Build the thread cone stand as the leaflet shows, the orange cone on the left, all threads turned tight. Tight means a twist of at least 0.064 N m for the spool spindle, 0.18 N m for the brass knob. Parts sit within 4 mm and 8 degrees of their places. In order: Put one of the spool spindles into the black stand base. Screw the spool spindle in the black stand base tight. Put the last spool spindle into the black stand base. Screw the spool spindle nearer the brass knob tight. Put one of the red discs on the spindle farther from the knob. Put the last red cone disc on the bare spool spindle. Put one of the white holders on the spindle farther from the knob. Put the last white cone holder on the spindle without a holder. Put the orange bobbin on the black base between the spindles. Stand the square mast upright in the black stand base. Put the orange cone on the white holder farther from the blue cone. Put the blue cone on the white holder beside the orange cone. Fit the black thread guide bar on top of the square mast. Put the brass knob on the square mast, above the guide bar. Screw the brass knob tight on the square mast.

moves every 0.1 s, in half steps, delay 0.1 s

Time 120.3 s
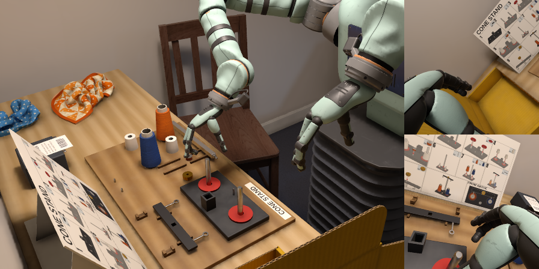C533 R493651467505593463401500485076t513491604i519588605m504571605e504576553 L541595384500600500589500547080t513510603i518411604m503410605e628573368

Rm501512499
hold
R496500516503500501500t500505501i500495501m500492500
R487506542508498502500t500511501i500489501m500488500
R478512566513494502500t500512501i500488501m500488500
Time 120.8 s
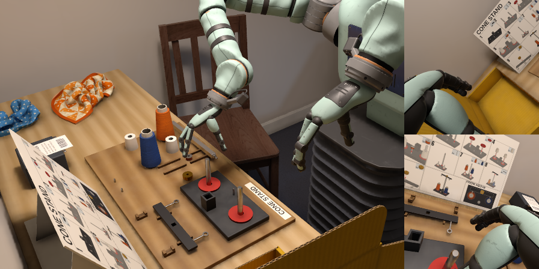C533 R492651470505593465401499485081t513492604i520586605m505584605e504576554 L541595384500600500589500546080t513510603i518411604m503410605e628573368

R470516584515492503500t500513500i500489500m500495500e514492552
R467518592518494503500t500505500i500496500m500495500
R468518594518494503500t500505500i500496500m500496500
R468520594518494503500t500504500i500499500m500498500
R467518592519492505500t500511500i500496500m500496500
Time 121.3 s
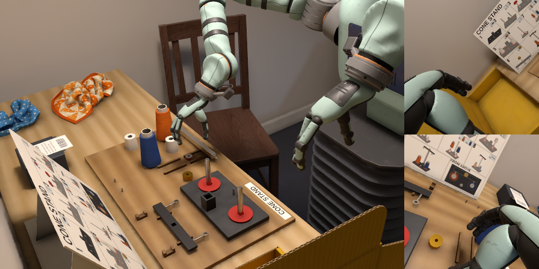C533 R484656491504597478402499479057t513504604i520574606m505574605e508575569 L541595384500600500589500546080t513510603i518411604m503410605e629573368

R457518582519492505500t500501500i500501500m500499500
R439516567519494505500t500508500i500496500m500495500e507498512
R434514549518494503500t500496500i500499500m500501500e498494492
R442508528514496504500i500499500m500501500
R461502513509498504500m500502500
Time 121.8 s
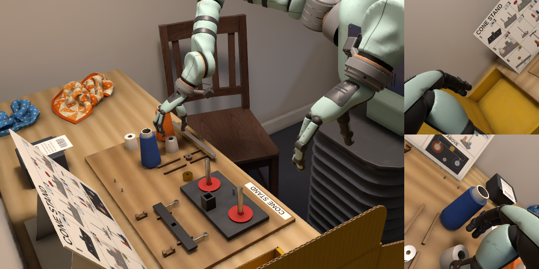C533 R468662513501600497404500472047t513511605i520571606m505570605e512574578 L541595384500600500589500547080t513510603i518411604m503410605e628573368

R484500504
hold
hold
R503496501
hold
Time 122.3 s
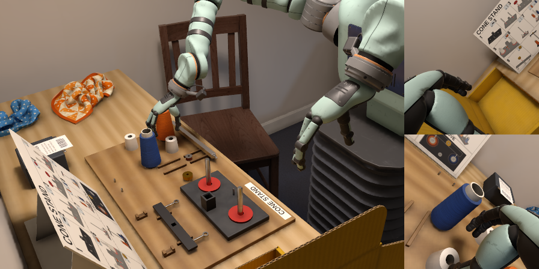C533 R464663514500600500404499471052t513507605i520571606m505572605e511575576 L541595384500600500589500547080t513510603i518411604m503410605e629573368

hold
R502498499
hold
hold
R513516506500502500500t500503500i500498500m500497500
R520536511502506499500t500505500i500496500m500495500
